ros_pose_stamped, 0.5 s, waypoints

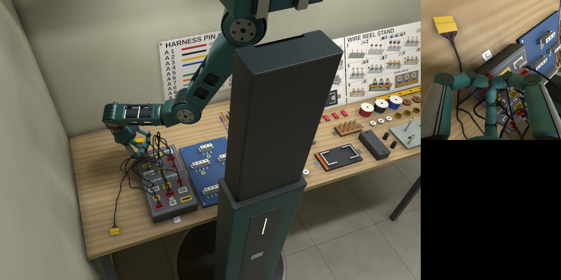R 303 262 846, -17 -48 -86, -81 -43 40, 8, tips 0 -14 137, 8 5 137, -12 7 138. Base. Camera -630 386 1924, 61 -26 -75, -38 -93 2
pose: {position: {x: 0.3031, y: 0.2615, z: 0.8458}, orientation: {x: 0.844, y: -0.467, z: 0.046, w: 0.261}}
gripper: {position: 0.0075}
thumb: {thumb_x: 0.0000, thumb_y: -0.0138, thumb_z: 0.1366}
index: {index_x: 0.0078, index_y: 0.0045, index_z: 0.1369}
middle: {middle_x: -0.0115, middle_y: 0.0067, middle_z: 0.1375}
base: {forward: 0.0000, left: 0.0000, turn_left: 0.000}

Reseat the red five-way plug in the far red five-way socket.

pose: {position: {x: 0.3031, y: 0.2615, z: 0.8457}, orientation: {x: 0.844, y: -0.467, z: 0.046, w: 0.261}}
gripper: {position: 0.0000}
thumb: {thumb_x: 0.0000, thumb_y: -0.0098, thumb_z: 0.1343}
index: {index_x: -0.0008, index_y: -0.0006, index_z: 0.1326}
middle: {middle_x: -0.0051, middle_y: 0.0032, middle_z: 0.1329}
